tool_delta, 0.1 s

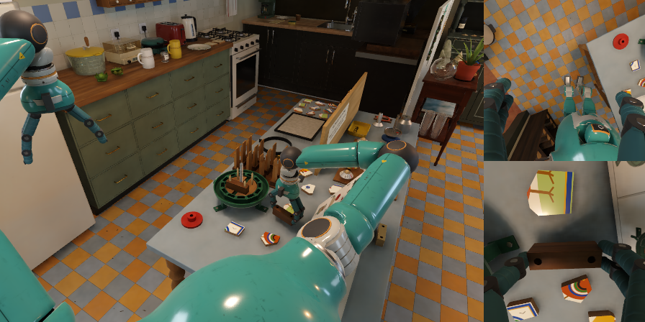R 161 755 780, 0 100 1, 71 1 -70, 82, tips 0 -50 146, 12 50 147, -12 50 147. L -384 349 563, 0 100 0, 86 0 51, 126, tips 0 75 145, 12 -74 147, -12 -74 147. Base. Camera 803, 1 57 82, 100 -1 0

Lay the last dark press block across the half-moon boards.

R510482455499499498485t500514499i500488500m500489500 L500500500 B500500500
